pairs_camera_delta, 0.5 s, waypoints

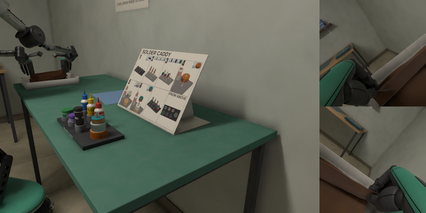R -683 -252 1628, -25 80 55, -57 -57 58, 0, tips 15 44 124, 21 52 126, 2 47 125, -13 47 122, -27 49 110. L -849 -220 1517, -5 78 62, 41 59 -70, 0, tips 11 -45 123, 21 -50 126, 4 -51 127, -12 -47 122, -28 -49 109. Base. Camera 334, 0 -95 -30

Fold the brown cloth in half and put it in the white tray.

R: position x=+4 y=+11 z=+0 rotation rx=+1.8 ry=-0.9 rz=-0.9 thumb thumb_x=+5 thumb_y=+33 thumb_z=-19 index index_x=-3 index_y=-23 index_z=-11 middle middle_x=+2 middle_y=-11 middle_z=-6 ring ring_x=+0 ring_y=+0 ring_z=+0 little little_x=+0 little_y=+1 little_z=+0 | L: position x=+6 y=+12 z=-5 rotation rx=+0.5 ry=-1.1 rz=+1.8 grip=+1 thumb thumb_x=+8 thumb_y=-31 thumb_z=-17 index index_x=-2 index_y=+21 index_z=-10 middle middle_x=+1 middle_y=+14 middle_z=-8 little little_x=+0 little_y=+0 little_z=+0 | base forward=+0 left=+0 turn_left=+0.0
